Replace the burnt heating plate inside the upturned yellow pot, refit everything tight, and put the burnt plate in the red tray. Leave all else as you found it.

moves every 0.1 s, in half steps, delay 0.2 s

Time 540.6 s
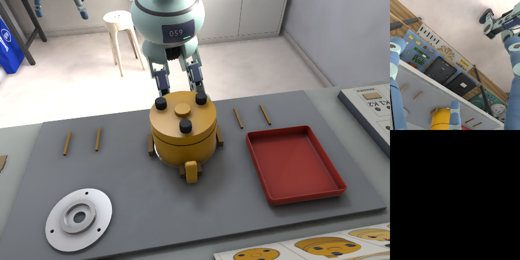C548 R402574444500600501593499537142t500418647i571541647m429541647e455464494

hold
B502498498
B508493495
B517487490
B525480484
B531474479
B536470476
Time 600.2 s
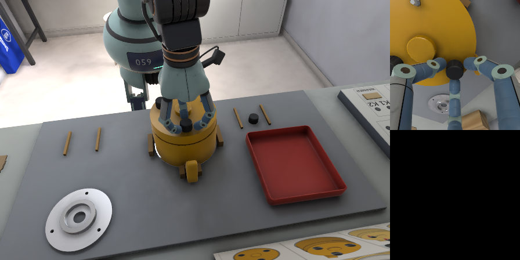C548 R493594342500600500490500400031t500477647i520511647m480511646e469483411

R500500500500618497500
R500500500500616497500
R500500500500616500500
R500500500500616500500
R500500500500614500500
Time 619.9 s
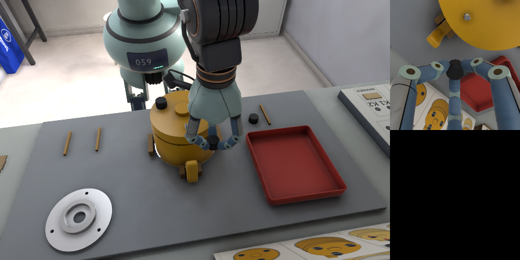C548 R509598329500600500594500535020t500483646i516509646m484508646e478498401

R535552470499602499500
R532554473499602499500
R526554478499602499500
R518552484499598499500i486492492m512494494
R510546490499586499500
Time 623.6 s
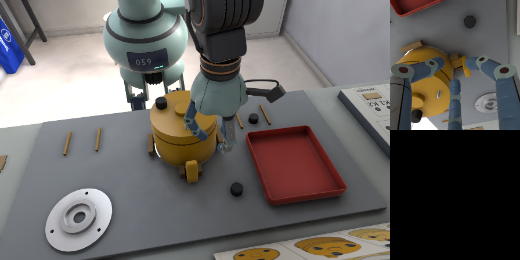C548 R505590334500600499421500439035t500474647i522513647m478513646e474488407

R427482574503612500500
R427490571501612499500
R433498566503612500500
R444504555503612500500
R459512541503602500500
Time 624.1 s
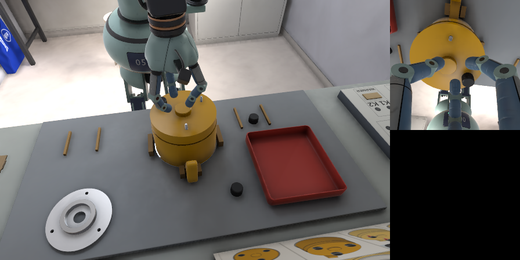C548 R485585354501600499409501541035t500474647i522513647m478513646e463472422

R474516527501584501500
R485514514501554501500
R494506505500524500500
R499502501500506500500
hold
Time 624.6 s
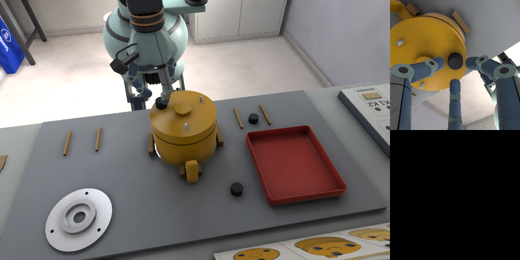C548 R478588361500600499453501588035t500474647i522513647m478513646e460470426

hold
R501510499
R500518500
R500522500
R500522500
R500518500
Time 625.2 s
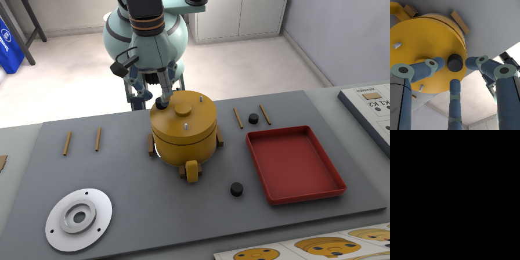C548 R478591361500600500453500588035t500474647i522513647m478513646e461471424

R500512500
hold
hold
R500500500
hold
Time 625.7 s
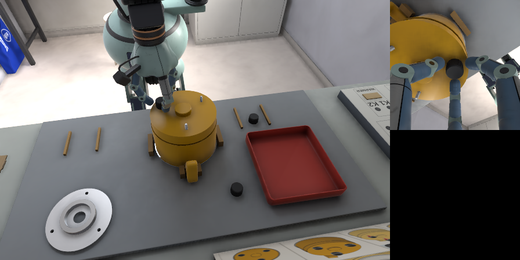C548 R478594361500600500453500588035t500474647i522513647m478513646e461472422

Rt500506500i496497500m504498500
R500500500500498500500
Rt500506500i495497500m504498500
R500500500500498500500t500506500i495497500m504498500
R500500500500496500500t500501500i495498500m504498501
R500500500500488500500i499500499m504497500
R500502500500476500500i500500499m504497500
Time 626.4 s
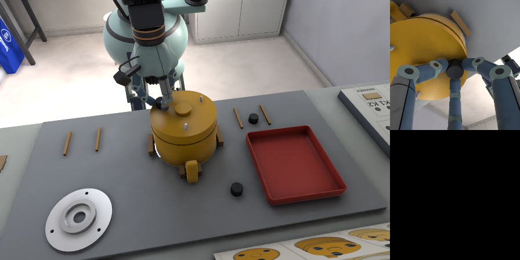C548 R478594361500600500451500587023t500481648i517510647m483510646e461472422

R500502500500448500500t500507497i494496497m504497497
R500500500500420500500t500511496i489493495m508496495
R500500500499402501500t500511496i489491495m509497495
R500500500499396501500t500511496i489490494m511496495
R500498500501392501500t500511495i488489493m512495494
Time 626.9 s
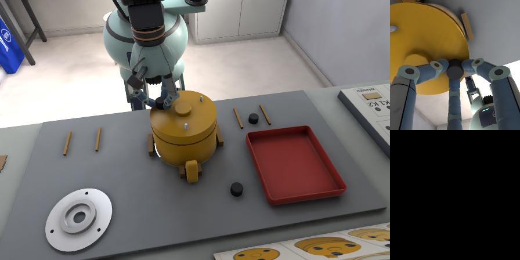C548 R478595361500600500416500554020t500482647i515511646m485508646e461472422

R500500500501390501500t500512494i486488492m513493493
R500500500500390500500
R500498500500392500500t500512495i487488492
R500498500500390500500
R501500501500390500500
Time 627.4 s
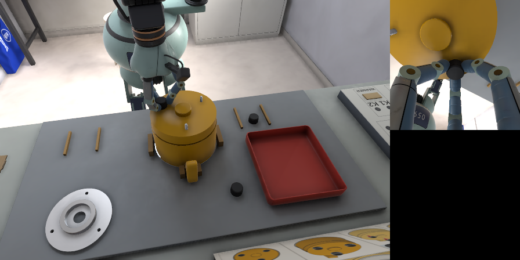C548 R478595361500600500410500456019t500483647i515511647m485509646e461472422

R501500501500392500500
R501498501499392501500i488487492m513493493
R501498501499392501500
R501500501501390501500
R501500501501390501500
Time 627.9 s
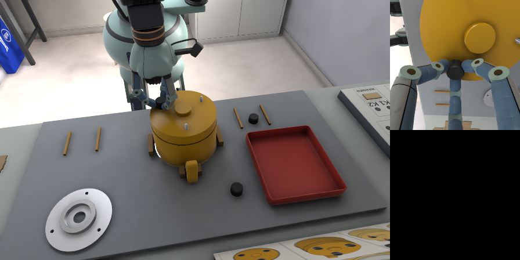C548 R478595361500600500503500400019t500483647i515511647m485509646e461472422

R501498501500390500500
R501498501500388500500
R501500501499390501500i488486493m514494493
R501500501499390501500
R500498503501392501500
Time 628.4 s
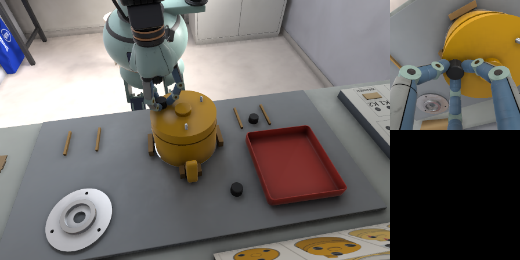C548 R478595360500600500588500453019t500483647i515510646m485509646e461472422

R500500503501392501500
R500500503499390501500
R500500503499392501500
R500500503500392500500
R500500503500390500500
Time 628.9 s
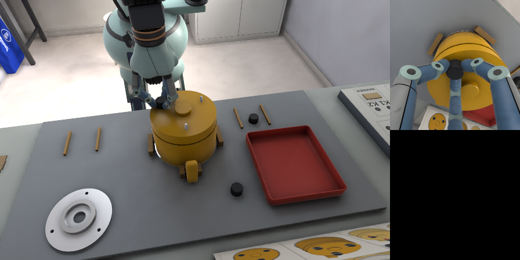C548 R478595360500600500585500552019t500483647i515510647m486509646e461472422

R499500501500392500500
R499500501499398501500
R499500501499408501500
R499500501500444500500
hold
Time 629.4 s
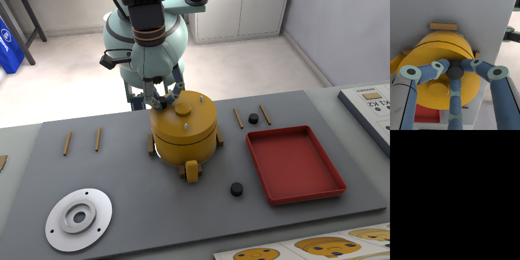C548 R478594361500600500512500599019t500482647i516509647m486509646e461472422

R499500501500498500500
Ri488487492m512494494
Rt500509496i490491494m509495495
R499500501500502500500t500503499i497497499m503498499
R499500501500504500500t500499500i501501500m499501500
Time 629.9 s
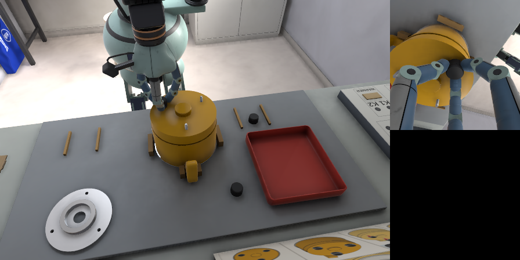C548 R478594361500600500496500600019t500482647i516509647m486509646e461472422

R500500500500508500500t500497500i503502500m497502500
R499500499500516500500t500496500i504503500m496503500
R499500499500548500500t500495499i504502500m495503500
R500500500501584499500t500497499m497501500
R501500501501604499500t500499499
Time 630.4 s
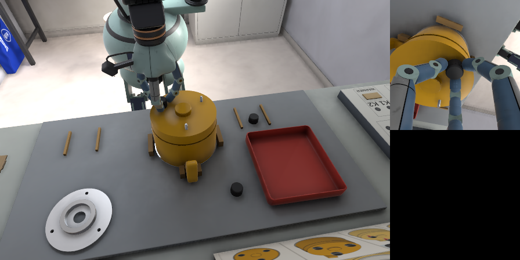C548 R478594361500600500515500599029t500477647i520512647m481512646e461472422

R500500500500614500500t500501500i500500499
R500498500500616500500
R500498500500614500500
R500500500500618500500
R501500499500618497500
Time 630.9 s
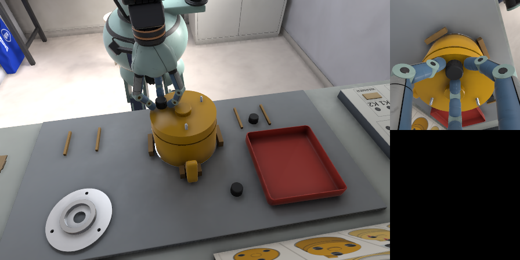C548 R478594361500600500593500536031t500476647i520512646m480512646e461472422

R501500499500616497500
R500500500500616500500
R500500500500616500500
R500500500501616499500
R500500500501616499500
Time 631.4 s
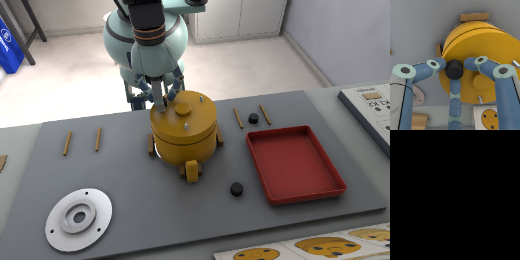C548 R478594361500600500573500432031t500477647i520512646m480512646e461472422

R500500500500618500500
R500500500500618500500
R500500500499616499500
R500500500499616499500
R499500501501616499500
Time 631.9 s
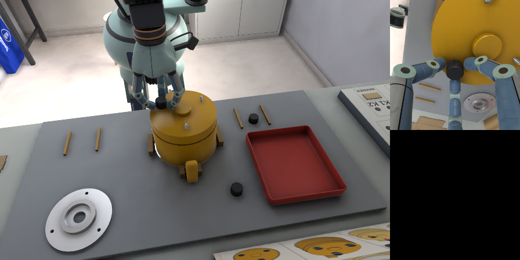C548 R478594360500600500471500404031t500477647i520512646m480512646e461472422

R500500500501618499500
R500500500500616500500
R500500500500616500500
R500500500499616499500
R500500500499610499500
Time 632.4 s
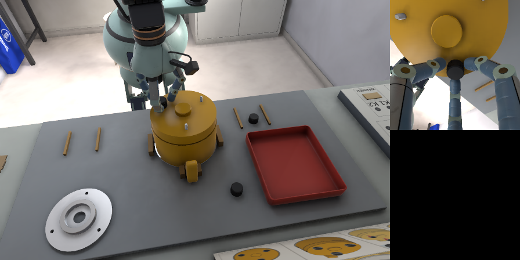C548 R478594361500600500401500483031t500477647i520512646m480512646e461472422

R500500500500596500500
R500500500500556500500
R500500500500520500500
hold
hold
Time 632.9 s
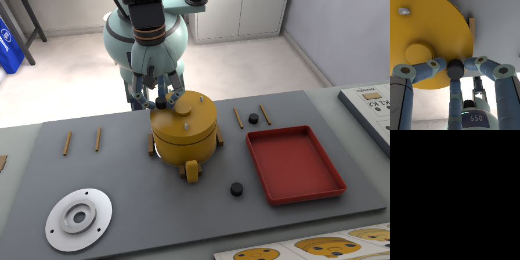C548 R478594361500600500413500549031t500477647i520512646m480512646e461472422

R500500500500498500500t500505500i497498500m504498500
R500500500500496500500
Rt500505500i497498500m504498500
R500500500500496500500t500501500i496498500m504497500
R500502500500488500500m504497500
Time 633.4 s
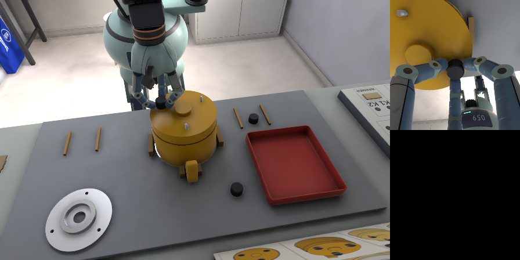C548 R478594361500600500412500548024t500481647i518510646m483510647e461472422

R500502500500476500500t500504499i497499499m503498499
R500500500500448500500t500509496i493496496m508496495
R500500500500416500500t500513494i489492493m513494492
R500500500500396500500t500511495i490492494m512494493
R500500500499388501500t500511495i489491494m513494493
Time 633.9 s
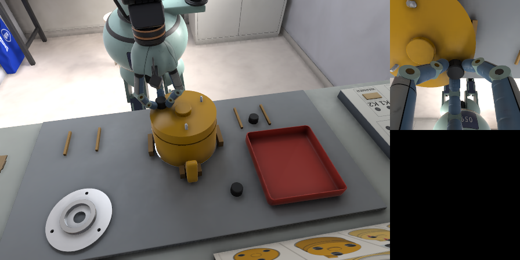C548 R478594361500600500402500519021t500482647i516511646m484508646e461472422

R500498500499386501500
R500498500500384500500
R500498500501384501500
R501498499499382501500
R501498499500384500500
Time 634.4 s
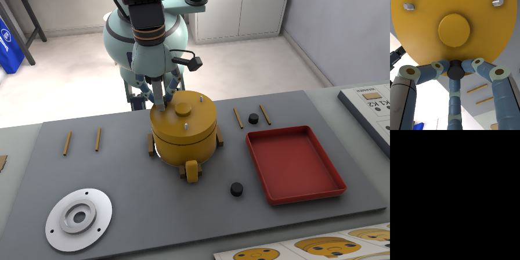C548 R478594361500600500445500417020t500483646i516510646m485508646e461472422

R501498499500386500500i490490494m514494493
R501500499499384501500
R503500500499384501500
R503498500500384500500
R503498500500386500500
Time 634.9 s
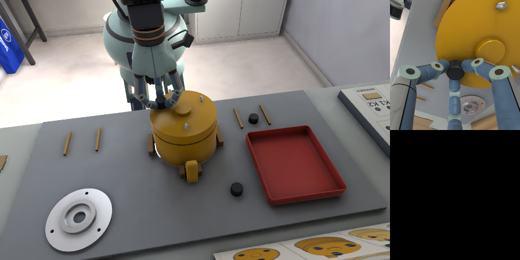C548 R478594361500600500550500414020t500483646i515510646m484508646e461472422

R503500500499384501500
R501500501499384501500i491490494m514496493
R501498501500384500500
R501498501501384501500
R503500503499382501500
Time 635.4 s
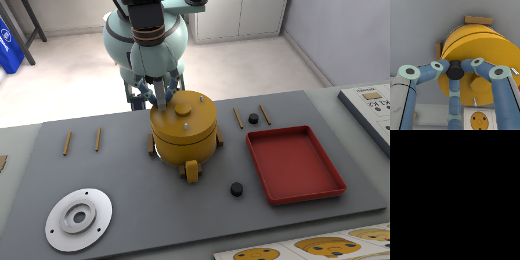C548 R478594360500600500600500505020t500482646i516509646m485509646e461472422

R503498503500384500500
R503498503500386500500
R500500503500386500500
R500498503500392500500
R500498503500404500500
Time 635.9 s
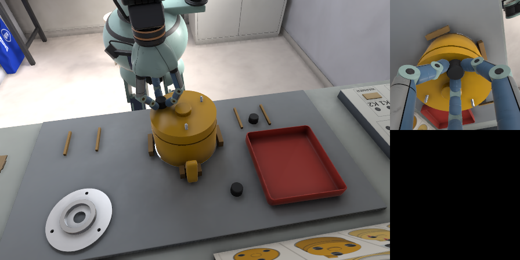C548 R478594360500600500550500586020t500482646i517508646m486509646e461472422

R500498503500442500500i489492494m512494494
R500498503500480500500
hold
hold
R499500501500502500500t500508497i491494496m509495496
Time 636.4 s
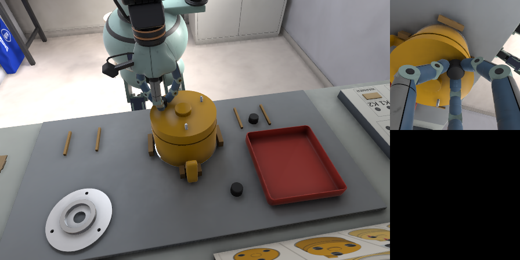C548 R478594360500600500495500600020t500482646i517508646m486509646e461472422

R499500501500504500500t500503499i497498499m503498499
R500498503500506500500t500499500i501500500m499501500
R499500501500516500500t500497500i503501500m498502500
R500500500500550500500t500497500i503502500m497502500
R500500500501584499500
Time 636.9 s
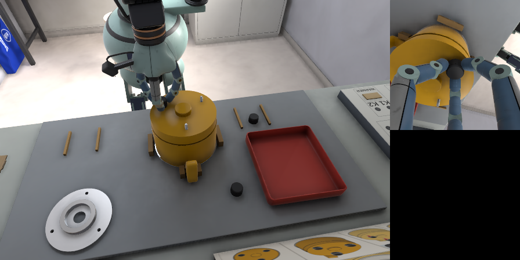C548 R478594361500600500502500600024t500480647i518509646m484510646e461472423

R500498500501604499500i500501500
R500500500500612500500t500499499i500501500m498501500
R501500499500616500500
R501500499500616500500t500499500
R500500500501614499500m499500500
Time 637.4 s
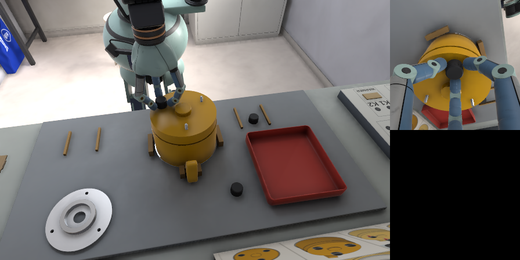C548 R478594361500600500583500555029t500477646i520511646m481512646e461472422

R500500500501616499500i500501500
R500500500500616500500
R500500500500616500500
R500500500500616500500
R500500500500618497500
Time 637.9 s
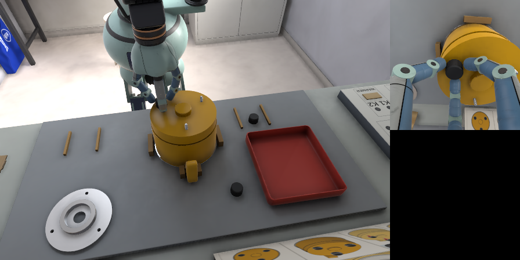C548 R478594360500600500587500451030t500476647i520512646m480512646e461472422

R500500500500616497500
R500498500500616500500
R500500500500618500500
R500500500500618500500
R500500500501614499500
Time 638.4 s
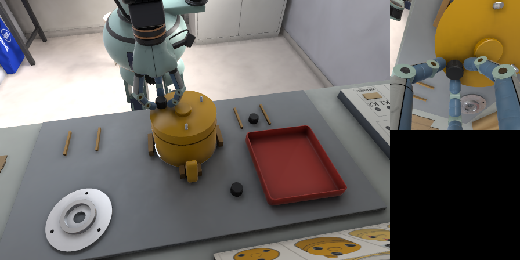C548 R478594361500600500483500401031t500476647i520512646m480512646e461472422

R500500500500616497500
R500500500500618500500
R500500500500618500500
R500500500500616500500
R500500500500614500500
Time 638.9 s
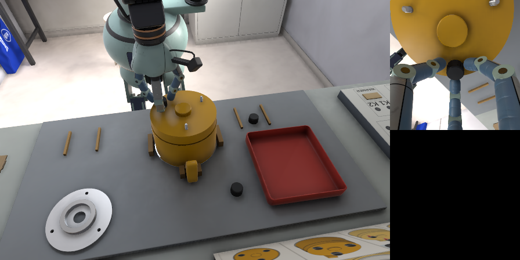C548 R478594360500600500408500461031t500476647i520512646m480512646e461472422

R500500500500610500500
R500500500499594499500
R500500500499558499500
hold
hold
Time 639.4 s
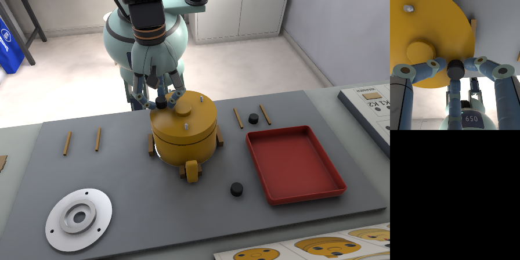C548 R478594360500600500412500548031t500476647i520512646m480512646e461472422

hold
Rt500505500i497498500m504498500
R500500500500498500500
R500500500500496500500t500505500i497498500m504498500
R500500500500496500500t500505500i496498500m504497500
R500500500500490500500t500505500i501500500m499500500
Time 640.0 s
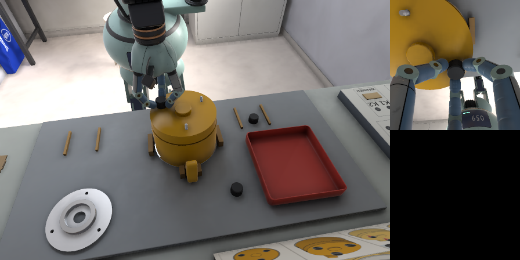C548 R478594360500600500411500547024t500481647i518511646m483510647e461472423

R500502500501476501500t500503498i497498498m504498498
R500502500501446501500t500506496i491494495m510495495
R499500501500416500500t500510494i486491493m515492492
R499500501500398500500m515493492
R500500500500388500500i488493494
